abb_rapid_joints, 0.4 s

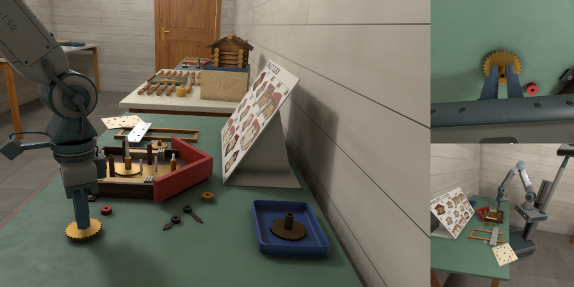R joints 58 33 43 128 -41 34 12, 423 -142 853, 0 1 -100, -8 100 1, 12. Torso joints 496. Base. Camera 414 -680 1186, 41 84 -35, 91 -42 5
MoveAbsJ [58.0,33.0,43.1,127.7,-41.2,33.8,11.7], vmax, fine, tool0;
g_MoveTo 11.8;
Set_torso [496.4];
Set_base [0.0,0.0,0.0];

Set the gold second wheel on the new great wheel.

MoveAbsJ [60.1,31.0,46.0,127.2,-38.1,36.2,8.9], vmax, fine, tool0;
g_MoveTo 0.5;
